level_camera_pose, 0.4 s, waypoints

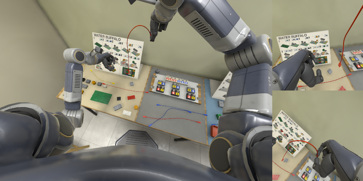R 73 260 423, -5 100 5, 10 -5 99, 0, tips 19 35 106, 20 55 108, 6 45 63, -10 43 56, -22 42 50. L -143 462 442, 50 86 -5, -9 0 -100, 12, tips 18 -28 106, 17 -67 108, 7 -43 74, -10 -41 67, -21 -39 60. Base. Camera 731, 0 87 49, 100 0 0
R518565356495600505510495599000t500500500i500500500m500500500r500500500l500500500 L464615360550586495491500400012t500500500i500500500m500500500r500500500l500500500 B500500500

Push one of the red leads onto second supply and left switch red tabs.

Rt500507497i500492495l501500500 L479623358551585489485496401013r500499499
